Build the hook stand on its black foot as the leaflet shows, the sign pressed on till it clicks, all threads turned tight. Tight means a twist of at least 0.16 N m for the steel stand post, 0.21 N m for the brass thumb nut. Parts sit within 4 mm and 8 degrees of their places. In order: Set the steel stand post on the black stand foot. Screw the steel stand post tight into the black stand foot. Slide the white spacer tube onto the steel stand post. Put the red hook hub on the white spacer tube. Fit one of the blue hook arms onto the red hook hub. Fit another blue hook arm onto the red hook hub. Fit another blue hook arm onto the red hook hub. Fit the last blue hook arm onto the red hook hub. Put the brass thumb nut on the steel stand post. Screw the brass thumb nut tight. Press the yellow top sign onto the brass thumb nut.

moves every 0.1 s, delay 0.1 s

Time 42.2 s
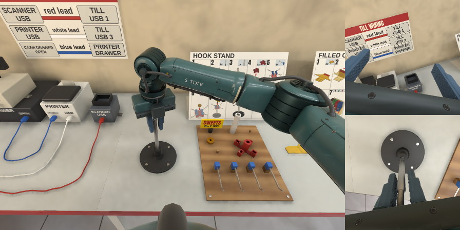C543 R490602342498600499583502555019e560555312 L414530323518506598588544481110e398600261 E500542

R501500500501448500500
R500500500501448500500
R500500500500447499500
R500500500500447499500
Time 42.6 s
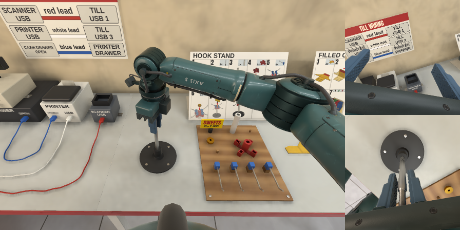C543 R490602342497600500520501598019e560553312 L414530323518506598588543481110e398600261 E500542

R500500500501447500500
R500500500501447500500
R500500500500448500500
R499500500500447500500
